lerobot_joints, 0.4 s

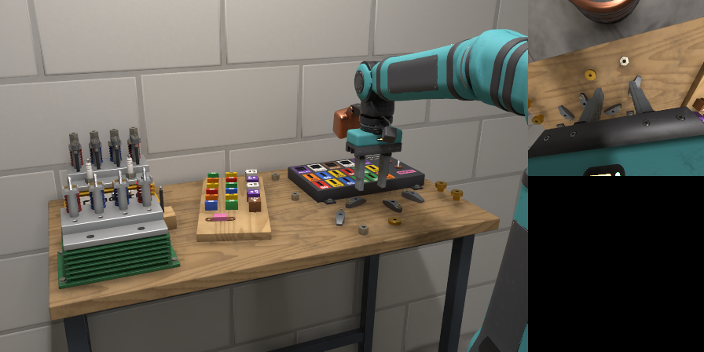R joints 16 -13 116 1 77 -8, 499 -125 106, 0 2 -100, 15 99 2, 46. Base. Camera -335 613 531, 82 -46 -35, -49 -87 0
{"j1.pos": 16.3, "j2.pos": -12.9, "j3.pos": 115.9, "j4.pos": 0.8, "j5.pos": 77.3, "j6.pos": -8.0, "grip.pos": 42, "forward.pos": 0.0, "left.pos": 0.0, "turn_left.pos": 0.0}

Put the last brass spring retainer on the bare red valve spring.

{"j1.pos": 24.3, "j2.pos": -11.8, "j3.pos": 120.0, "j4.pos": 0.1, "j5.pos": 72.2, "j6.pos": -15.9, "grip.pos": 42, "forward.pos": -0.2, "left.pos": 0.1, "turn_left.pos": 0.0}
